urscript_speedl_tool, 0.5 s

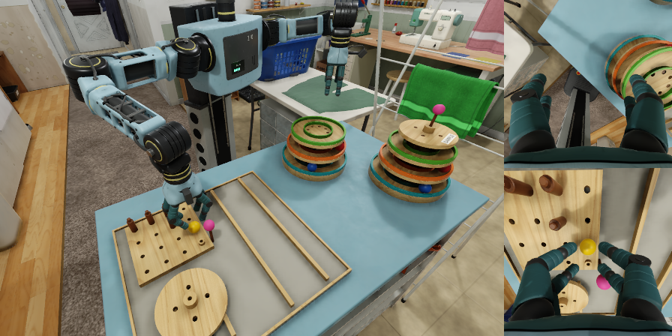R -170 472 393, 0 100 1, 85 -1 53, 28, tips 19 -23 131, 19 22 131, -19 23 131, -19 -22 131. L 287 331 880, 0 100 0, -23 0 -97, 112, tips 19 66 131, 19 -66 131, -19 -66 131, -19 66 131. Base. Camera 555, -2 63 77, 100 3 0

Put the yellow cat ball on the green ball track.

speedl(in_tool([0.000, 0.001, 0.006, 0.00, 0.00, 0.00]), a=5) # right
rq_move(190) # right
set_thumb([0.000, 0.000, 0.000]) # right
set_index([0.000, 0.000, 0.000]) # right
set_middle([0.000, 0.000, 0.000]) # right
set_ring([0.000, 0.000, 0.000]) # right
speedl(in_tool([0.000, 0.000, 0.000, 0.00, 0.00, 0.00]), a=5) # left
rq_move(0) # left
set_thumb([0.000, 0.000, 0.000]) # left
set_index([0.000, 0.000, 0.000]) # left
set_middle([0.000, 0.000, 0.000]) # left
set_ring([0.000, 0.000, 0.000]) # left
set_base([0.000, 0.000, 0.000])
